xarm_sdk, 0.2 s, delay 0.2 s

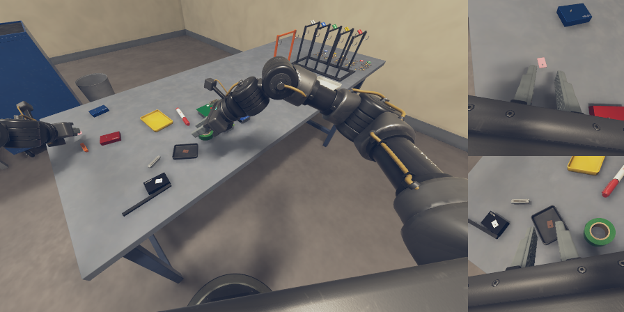R 576 44 120, 25 73 -63, 95 -32 0, 29. L 721 534 44, 77 13 -62, 17 -99 0, 28. Camera 128 -10 488, 65 -9 -75, -14 -99 0
right.set_servo_cartesian([576.1, 44.0, 119.6, -179.6, -50.6, 70.9])
right.set_gripper_position(220)
left.set_servo_cartesian([720.7, 534.5, 44.5, 179.6, -51.8, 10.1])
left.set_gripper_position(215)

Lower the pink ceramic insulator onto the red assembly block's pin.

right.set_servo_cartesian([575.8, 43.6, 119.6, -179.6, -50.6, 70.9])
left.set_servo_cartesian([725.0, 538.7, 39.1, 180.2, -52.0, 11.3])
